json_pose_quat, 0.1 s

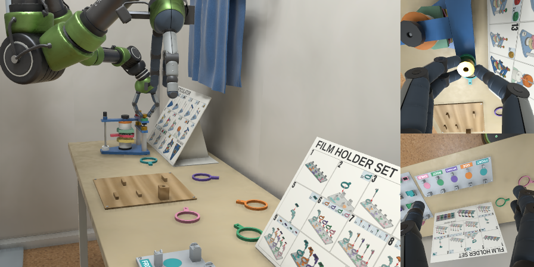R 300 -470 401, 0 1 -100, 14 99 1, 126, tips 0 -75 146, 12 74 147, -12 74 147. L 505 529 169, -4 1 -100, 97 -23 -4, 17, tips 0 17 144, 12 -18 146, -12 -15 146. Base. Camera 87 -1195 481, 35 91 -22, 93 -35 3
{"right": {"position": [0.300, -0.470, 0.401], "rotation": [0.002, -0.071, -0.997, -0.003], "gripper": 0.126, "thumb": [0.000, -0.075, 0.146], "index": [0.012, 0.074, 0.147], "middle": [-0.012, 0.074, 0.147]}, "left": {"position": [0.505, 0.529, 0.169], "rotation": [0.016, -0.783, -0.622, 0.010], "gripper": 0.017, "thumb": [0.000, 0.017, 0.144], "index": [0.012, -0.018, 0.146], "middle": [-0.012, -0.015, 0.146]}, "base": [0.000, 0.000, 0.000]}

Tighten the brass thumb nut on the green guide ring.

{"right": {"position": [0.301, -0.469, 0.401], "rotation": [0.003, -0.071, -0.997, -0.003]}, "left": {"position": [0.505, 0.526, 0.167], "rotation": [0.014, -0.927, -0.374, 0.004], "gripper": 0.002, "thumb": [0.000, 0.006, 0.140], "index": [0.012, -0.007, 0.142], "middle": [-0.012, -0.006, 0.143]}}
